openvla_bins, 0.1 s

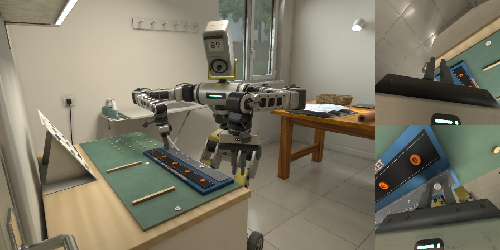R -111 110 1203, 16 95 28, -25 -23 94, 27. L 156 139 702, 4 97 25, -96 -3 26, 14. Base. Camera 1245, -4 -97 -25

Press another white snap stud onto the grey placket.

127 121 125 128 128 128 62 128 128 128 128 128 128 32 128 128 128
